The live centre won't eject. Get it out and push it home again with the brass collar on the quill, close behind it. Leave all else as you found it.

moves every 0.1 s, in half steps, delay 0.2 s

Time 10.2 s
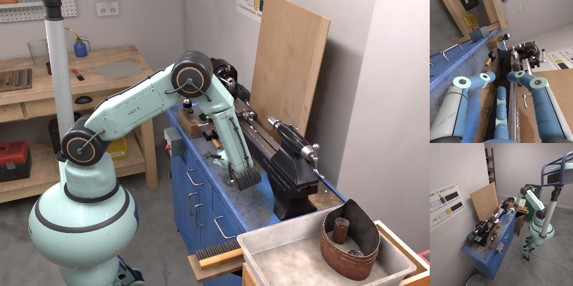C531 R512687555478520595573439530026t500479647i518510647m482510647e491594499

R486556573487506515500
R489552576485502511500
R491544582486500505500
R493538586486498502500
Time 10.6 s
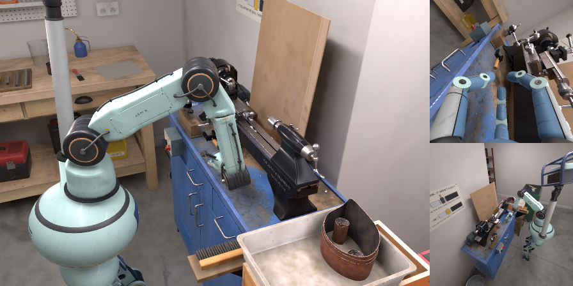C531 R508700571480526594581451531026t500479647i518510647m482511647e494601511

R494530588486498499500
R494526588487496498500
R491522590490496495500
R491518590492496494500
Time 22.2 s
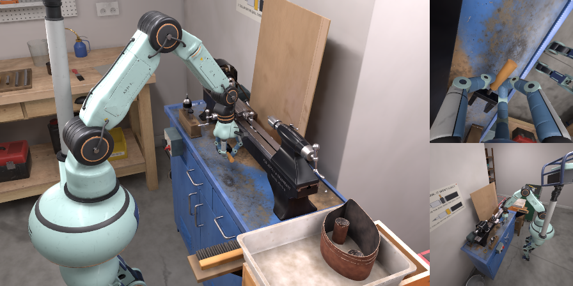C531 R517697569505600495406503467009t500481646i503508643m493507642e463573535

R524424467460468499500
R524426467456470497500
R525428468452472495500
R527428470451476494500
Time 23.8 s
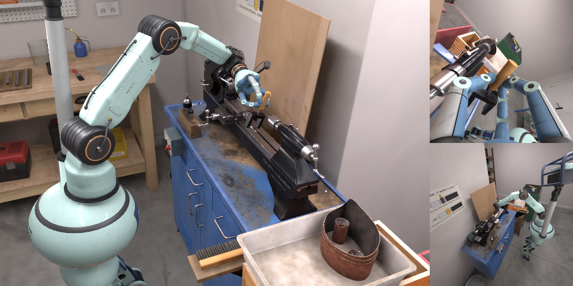C531 R545632547539520410415469457009t500480646i503507643m493507642e464582548

R553486510493498460500
R546518512500498465500
R529522508502496479500
hold
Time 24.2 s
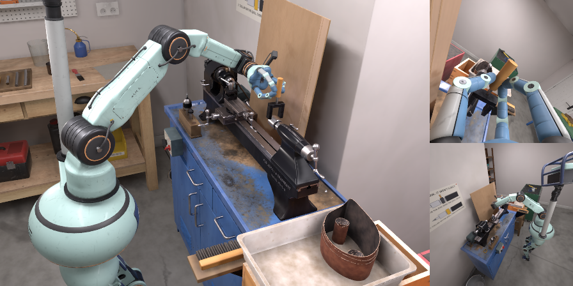C531 R556628549541503409409493458009t500481646i503507643m493507642e471592552

hold
R497500500
hold
hold
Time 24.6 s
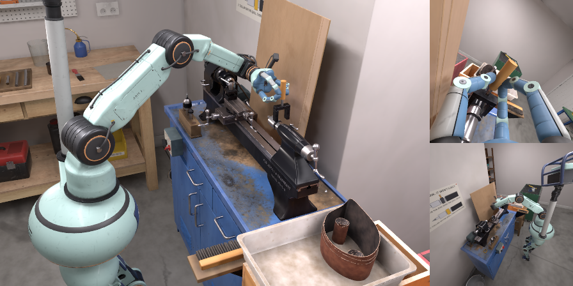C531 R557629550543502410410496457009t500481646i503507643m493507642e471593552

R500506500497500503500
R501510499497500506500
R501514499
R500512500
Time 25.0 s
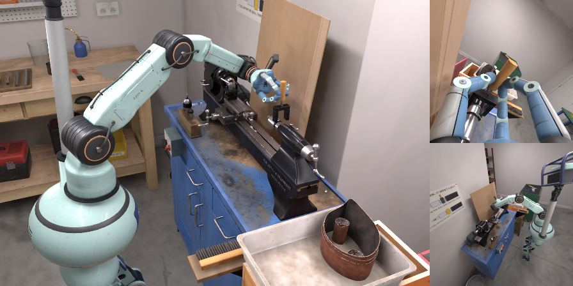C531 R557630550543502410410493457009t500481646i503507643m493507642e472593552

hold
hold
hold
R500504500499500501500
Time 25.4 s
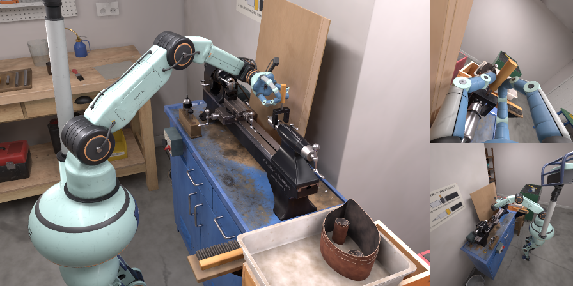C531 R557632550543502410410493457009t500481646i503507643m493507642e472594553

R500508503
R500510503
R499512501
hold
hold
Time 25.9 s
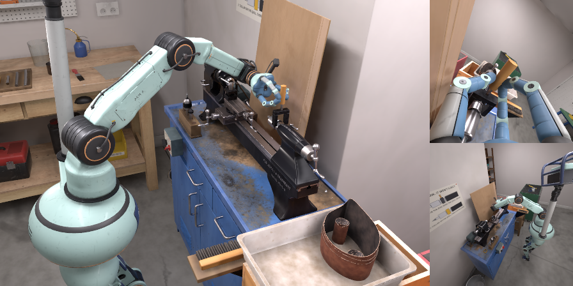C531 R558634550543502410410492457009t500481646i503507643m493507642e473595553

hold
R500512500
R500526500500502500500
R500528500
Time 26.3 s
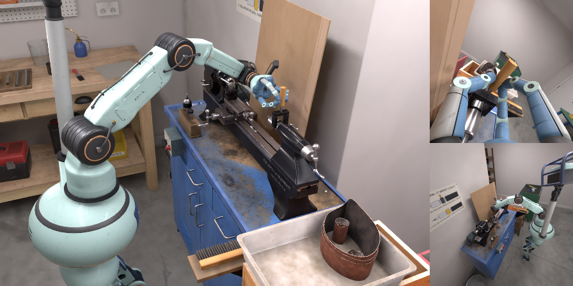C531 R557635550543502410410492457009t500481646i503507643m493507642e473596554

R499522501501502499500
R497516503
R497508506
R498504504
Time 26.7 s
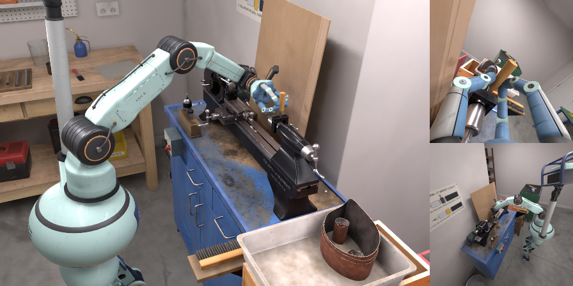C531 R557641550542502409409493458009t500481646i503507643m493507642e474599555

R499504501
hold
hold
hold
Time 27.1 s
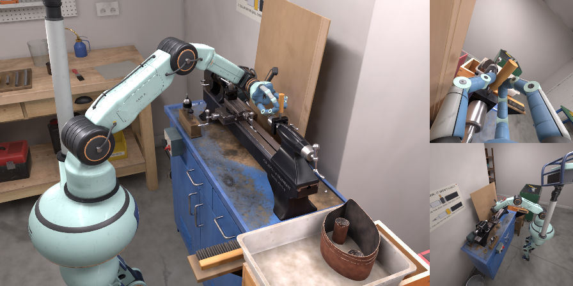C531 R557641551542502409409493458009t500481646i503508643m493507642e474599555

hold
R499500501t500524487i478483480m521486483
Rt500509496i492494494m508495495
Rt500499500i501500500m499500500
Rt500497500i503501500m498501500
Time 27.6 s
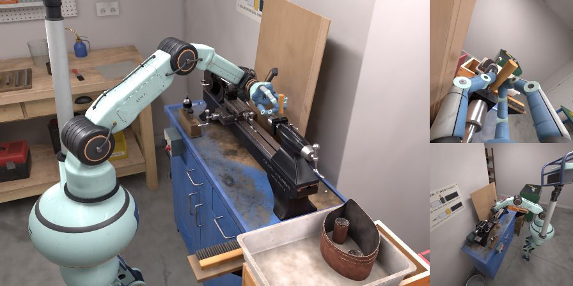C531 R557642551542502409409493458009t500480646i503508643m493507642e474600555

Rt500496500i504502500m496502500
Rt500491500i515506502m490505502
Ri517505503m488505503
Rt500498500m490504503
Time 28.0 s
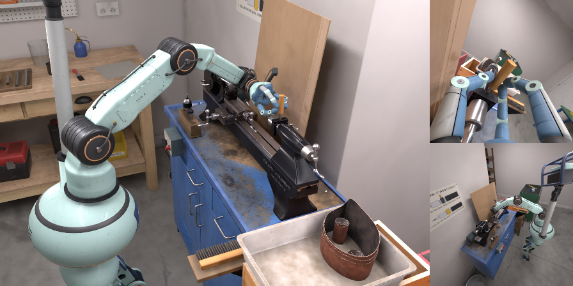C531 R557642551542502409409493458017t500476646i506510643m489509642e474600555

Ri508501501m493502502
hold
R500498503
R495488513i502500500
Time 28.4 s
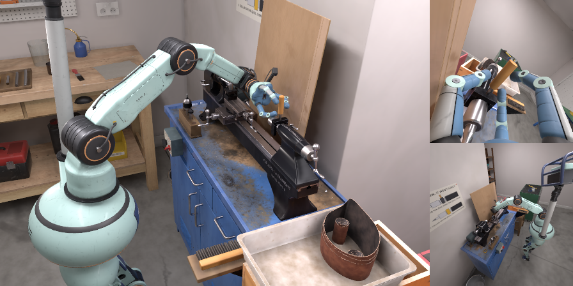C531 R557642551542502409409493458038t500472646i522514646m478513646e474600555

R491476525
R488470531
R486472529
R492482518
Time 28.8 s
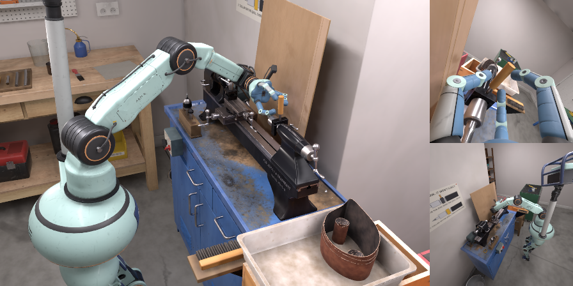C531 R556638555542502409409493458039t500472646i524514646m477513646e473599557

hold
R500500500
R500500500
hold
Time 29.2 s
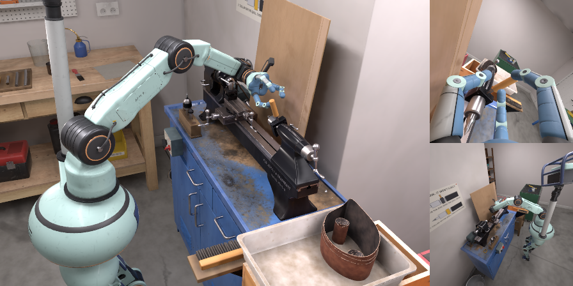C531 R554635558542502409409493458039t500472646i524514646m477513646e472599558

hold
hold
hold
hold
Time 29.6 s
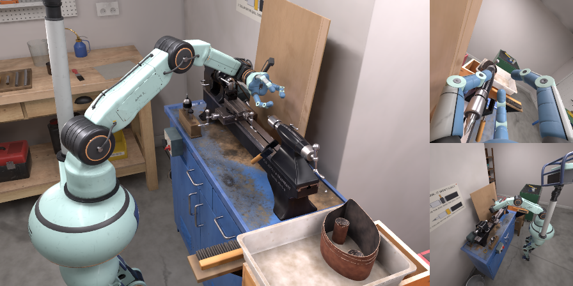C531 R554635558542502409409493458039t500472646i524514646m477513646e472599558

hold
hold
hold
hold
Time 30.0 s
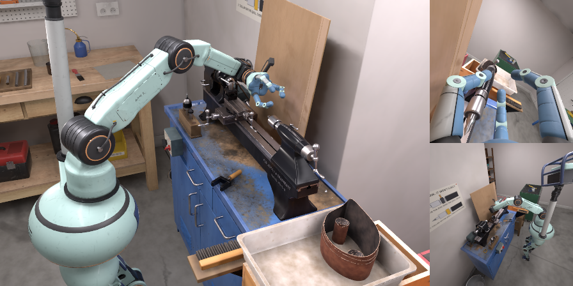C531 R554635558542502409409493458039t500472646i524514646m477513646e472599558

hold
R465482486503500497500
R433468472510500493500
R426484465532502479500
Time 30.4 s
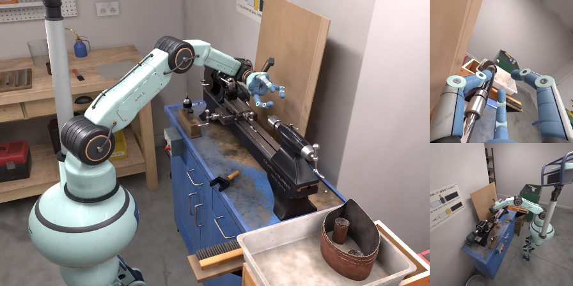C531 R553635557542502409409493458039t500472646i524514646m477513646e470596557

R435516465552508465500
R452536471562514458500
R461544476565522456500
R471546481562528456500
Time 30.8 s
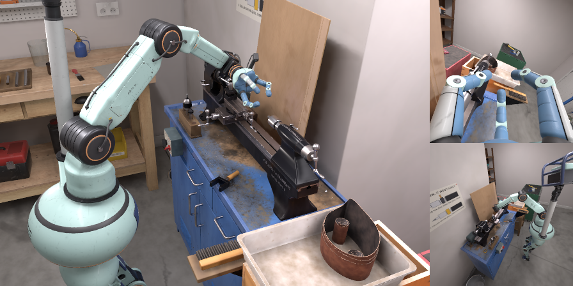C531 R539635550541519411410521463039t500472646i525514646m477513646e460580549

R475544482561534457500
R477542484558538460500
R478540485555544460500
R482540487554550458500
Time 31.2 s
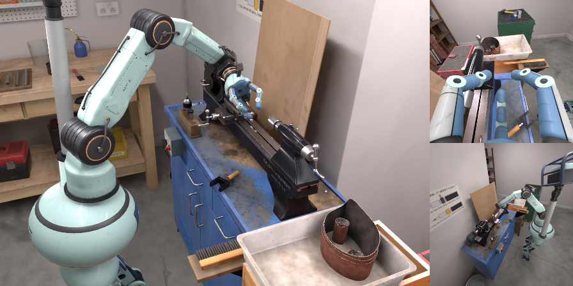C531 R532645546533546418420560501039t500472646i525514646m477513646e458573542

R483542488552554459500
R483540488550556462500
R482542489547560462500
R483544488542566463500
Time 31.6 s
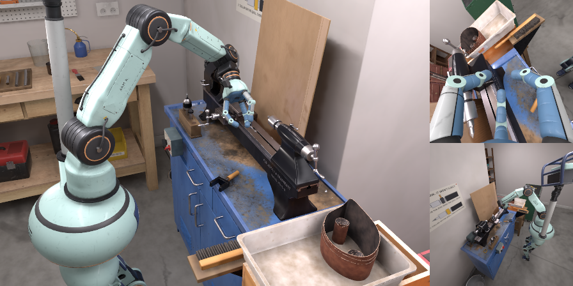C531 R528655544522568430451570552039t500472646i525514646m477513646e457570536

R485546490541570468500
R486546488538572467500
R485546487535576470500
R485548487531578474500
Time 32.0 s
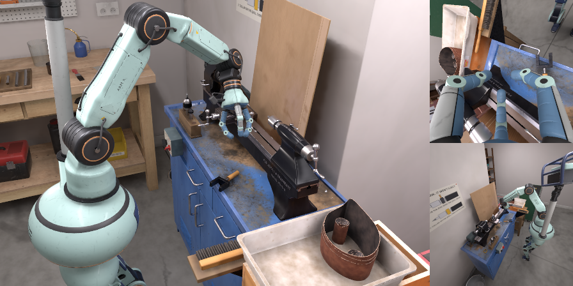C531 R524665542511583445504555584039t500472646i525514646m477513646e457568531

R486550491526580476500
R489552494525582477500
R489550497522584480500
R490546504519584482500
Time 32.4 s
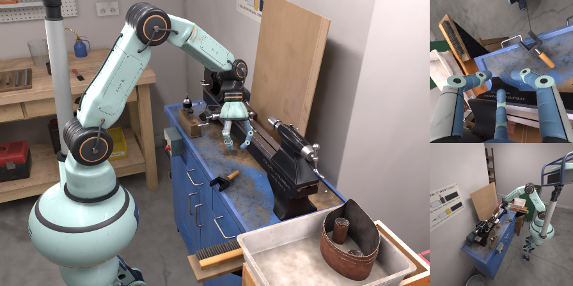C531 R520676540501592461562530572039t500472646i525514646m477513646e459568527

R491546511518586484500
R496546520517588486500
R500546530516588491500
R504546540513590493500
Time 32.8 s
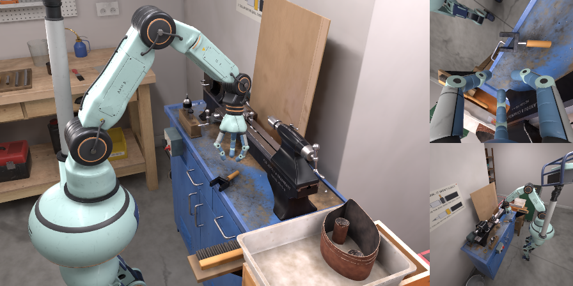C531 R518687542493597477597512522039t500472646i525514646m477513646e464570526

R505552547512588495500
R504570548511580498500
R501582548510570499500
R500556530506540500500
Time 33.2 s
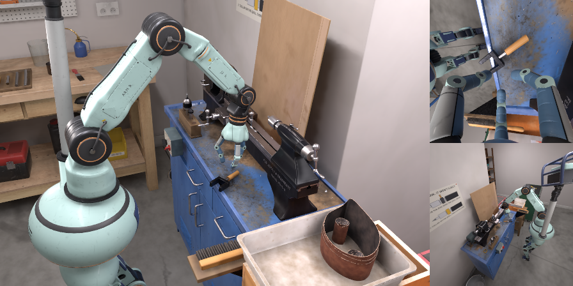C531 R519698551487599493590509458039t500472646i525514646m477513646e471577529

hold
hold
hold
R507516502500500500500
